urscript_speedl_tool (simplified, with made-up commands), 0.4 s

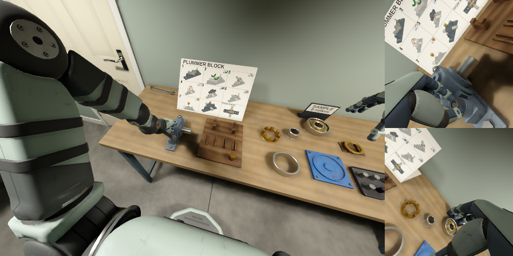R 442 254 220, 0 100 0, 25 0 97, 81, tips 13 -10 103, 18 89 104, 3 90 105, -11 90 102. L -105 509 364, 0 100 -1, -30 -1 -95, 4, tips 14 -27 104, 13 -51 105, 5 -37 57, -8 -34 51. Base. Head 14 52. Camera 597, 0 79 62, 100 0 0

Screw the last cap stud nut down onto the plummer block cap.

right: speedl(in_tool([0.002, 0.000, -0.001, 0.00, 0.00, 0.00]), a=5)
right: rq_move(0)
right: set_thumb([0.000, 0.000, 0.000])
right: set_index([0.000, 0.000, 0.000])
right: set_middle([0.000, 0.000, 0.000])
right: set_ring([0.000, 0.000, 0.000])
left: speedl(in_tool([0.001, -0.002, -0.004, -0.01, 0.01, 2.05]), a=5)
left: rq_move(255)
left: set_thumb([0.000, 0.007, 0.002])
left: set_index([-0.002, -0.008, 0.003])
left: set_middle([0.000, 0.000, -0.004])
left: set_ring([0.000, -0.003, -0.007])
set_base([0.000, 0.000, 0.000])
set_head([0.00, 0.00])
